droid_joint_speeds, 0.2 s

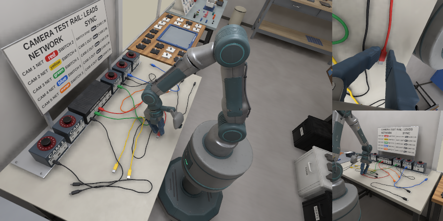R joints 13 18 130 6 52 -81, 341 -50 24, -31 15 -94, -84 42 35, 18. Torso joints 56. Base. Camera 483 512 842, -16 -65 -74, -98 5 17

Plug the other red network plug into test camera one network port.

[0.00, 0.05, 0.04, 0.01, -0.09, -0.01, 0.80, 0.000, 0.000, 0.000, 0.00]
